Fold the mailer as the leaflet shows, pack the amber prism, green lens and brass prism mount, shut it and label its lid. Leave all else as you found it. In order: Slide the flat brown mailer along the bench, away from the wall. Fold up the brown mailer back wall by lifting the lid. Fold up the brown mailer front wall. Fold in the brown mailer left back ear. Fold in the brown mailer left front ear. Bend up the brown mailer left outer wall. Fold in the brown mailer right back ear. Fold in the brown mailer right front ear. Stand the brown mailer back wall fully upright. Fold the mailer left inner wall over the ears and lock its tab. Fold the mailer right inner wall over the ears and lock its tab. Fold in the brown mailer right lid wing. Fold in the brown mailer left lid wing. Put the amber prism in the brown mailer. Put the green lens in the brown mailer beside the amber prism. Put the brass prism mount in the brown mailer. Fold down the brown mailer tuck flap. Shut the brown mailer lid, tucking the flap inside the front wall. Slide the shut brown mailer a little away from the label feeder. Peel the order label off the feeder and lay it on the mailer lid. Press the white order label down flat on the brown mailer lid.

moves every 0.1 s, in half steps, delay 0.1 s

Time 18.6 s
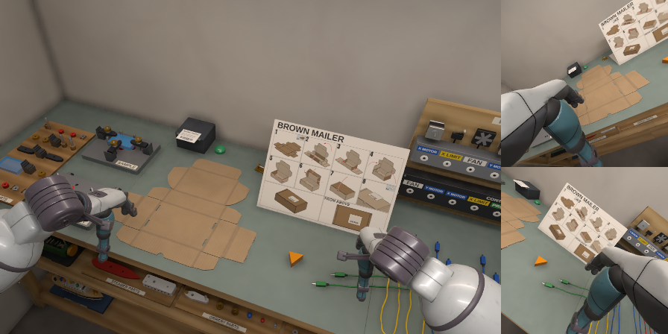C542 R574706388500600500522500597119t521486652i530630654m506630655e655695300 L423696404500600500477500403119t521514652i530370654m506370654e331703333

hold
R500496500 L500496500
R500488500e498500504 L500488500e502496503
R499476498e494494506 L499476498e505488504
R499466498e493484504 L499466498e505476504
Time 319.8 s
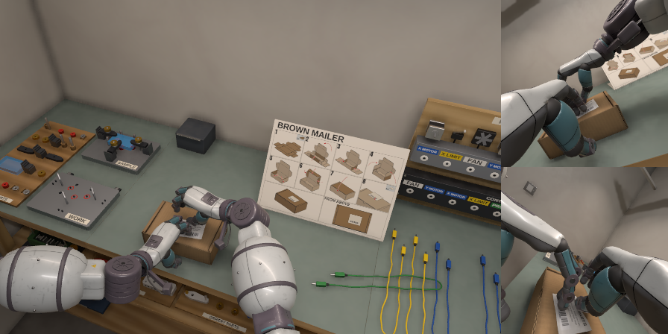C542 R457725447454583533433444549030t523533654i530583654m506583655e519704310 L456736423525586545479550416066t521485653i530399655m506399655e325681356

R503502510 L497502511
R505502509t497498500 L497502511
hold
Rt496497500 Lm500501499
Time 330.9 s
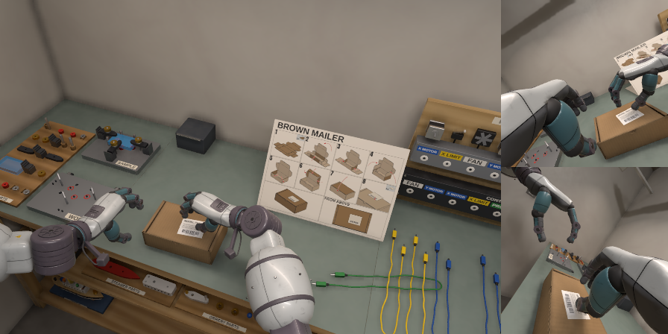C542 R464723435455583533433444549032t521532653i530583654m506583655e531706299 L425709422525586544480549415066t521485653i530399655m506399655e294663346

R500540496
hold
R499514503
Rt499495501
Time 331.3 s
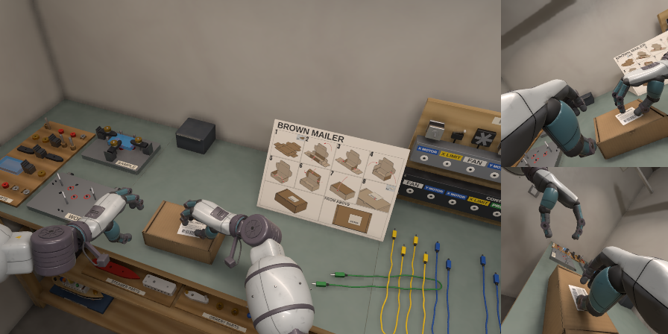C542 R464726435455583533433444549026t522537652i530583654m506583655e530708298 L425708422525586544480549416066t521485653i530399655m506399655e294663346

Rt499494501
R497496502t499493502
R498470504t499492502
R501448502
R505434497t500499500e522470506
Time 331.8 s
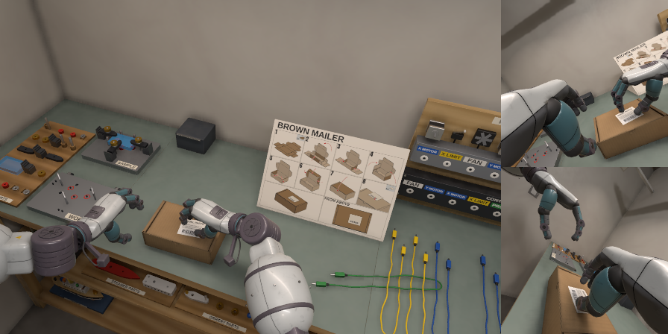C542 R464723435455583533433444549033t521530654i530583654m506583655e531706299 L425709422525586544480549415066t521485653i530399655m506399655e294663346

R515434487500506500500t500499499i500503500m500503500 L492494493t500503500i500497500m500497499
R533432474496518498500t500496499i500507500m500506500 L473484485t500506500i500493500m500493499
R548432463495526496500t500492500i500510500m500509500 L451470475t500510500i500490500m500490500
R555432455495530496500t500490500i500511500m500511500 L434460466t500511500i500489500m500489500e437470458
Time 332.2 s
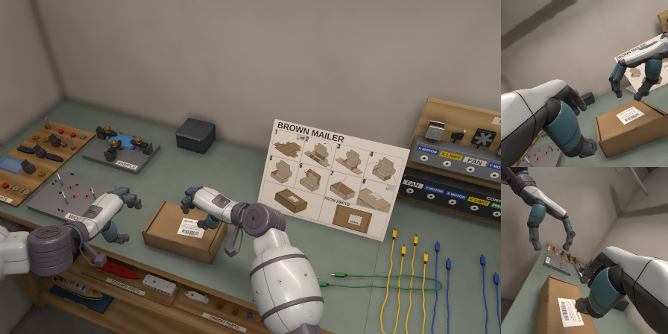C542 R469709432459584535437446556040t521528653i530588654m506588655e542698293 L422707421525586544480549415074t521489653i530394655m506394654e289661343

R556436452495530496500t501489500i500511500m500511500 L444466470t500512500i500489500m500489500
R557434454495530496500t501489500i500511500m500511500 L470484485t500511500i500489500m500489500
R557438458494530497500t500489500i500511500m500511500 Lt500509500i500492500m500491500
R559440459494532497500t500489500i500511500m500511500
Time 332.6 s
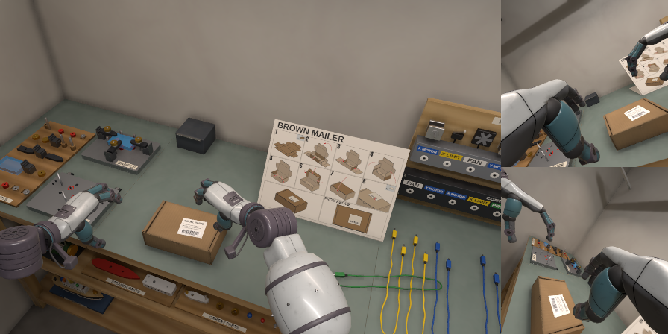C542 R481695422471587541449450570067t522515653i530602655m506601655e556688282 L412701415525586544480550416103t521504653i530380655m506380654e281658338

R546454467494524497500t500488500i500511500m500511500
R521474484497512499500t500488500i500511500m500511500 L500498500
R502494496t500488500i500511500m500511500
Rt500491500i500509500m500509500
